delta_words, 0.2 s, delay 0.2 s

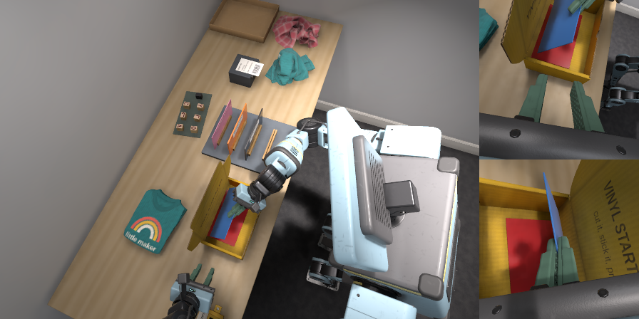R -81 1002 219, -67 61 -43, -74 -61 28, 1. L -154 920 30, 20 74 65, 96 -1 -29, 30. Base. Camera 1126, -5 92 39, 100 5 0

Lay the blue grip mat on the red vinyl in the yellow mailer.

R left 12 down 33 away 4 tipleft 1 close 1 L right 0 tipaway 0
